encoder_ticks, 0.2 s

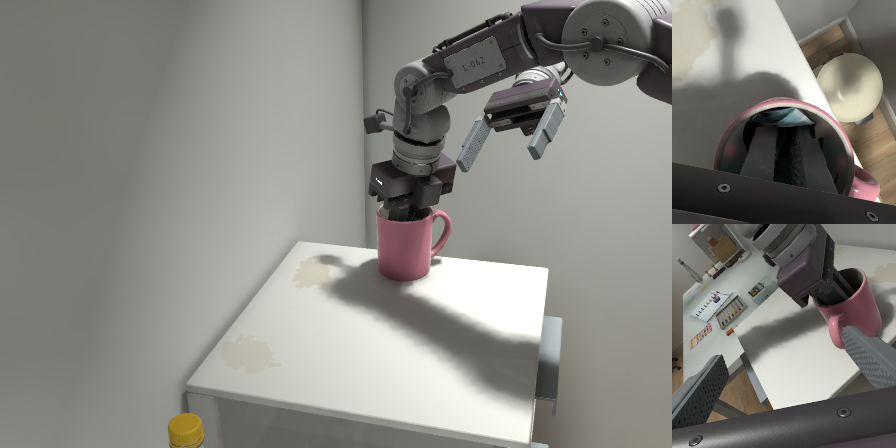R joints 33 46 103 62 80 52, 440 -167 1033, 21 90 -38, 86 -36 -36, 110. L joints -26 64 53 4 52 162, 563 -71 913, 16 -13 -98, -67 -75 -1, 15. Torso joints 693. Camera 349 897 1410, 28 -86 -42, -96 -29 -3
2429,2574,3222,2750,2961,2638,110,1755,2781,2646,2091,2635,3891,15,693

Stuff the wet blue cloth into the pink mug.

2429,2573,3223,2750,2961,2638,110,1755,2742,2656,2090,2663,3892,15,693
